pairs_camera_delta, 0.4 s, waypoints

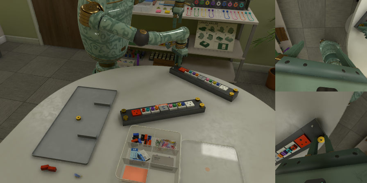R 269 -190 1424, -2 79 61, -45 -55 70, 22. L 284 -488 1521, -1 80 61, -47 53 -71, 110. Base. Camera 763, 1 -80 -61

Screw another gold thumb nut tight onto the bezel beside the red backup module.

R: position x=-1 y=-2 z=+0 rotation rx=+0.4 ry=-25.1 rz=-19.1 grip=+13 | L: position x=+0 y=+0 z=+0 | base forward=+0 left=+0 turn_left=+0.0
